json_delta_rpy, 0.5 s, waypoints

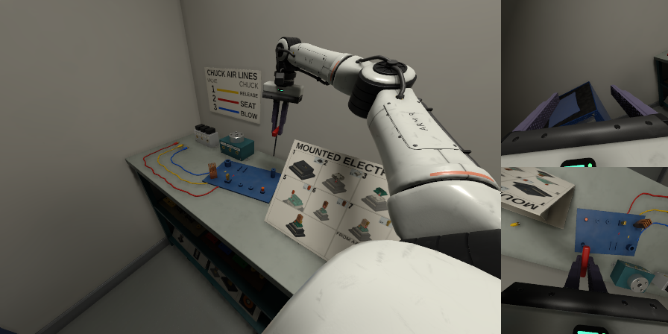R 529 -553 1127, 7 -2 -100, 94 34 6, 15. L 399 490 1341, 94 21 -26, 11 -93 -34, 128. Base. Head -42 34. Camera 136 -60 1375, 62 -55 -56, -67 -74 0

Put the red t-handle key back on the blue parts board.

{"right": {"position": {"x": 10.5, "y": -9.9, "z": -67.2}, "rotation": {"roll": 1.1, "pitch": 3.7, "yaw": 3.6}, "grip": 0.00}, "left": {"position": {"x": 0.3, "y": 0.3, "z": -0.2}}, "head": {"pan": 0.1, "tilt": 0.0}}
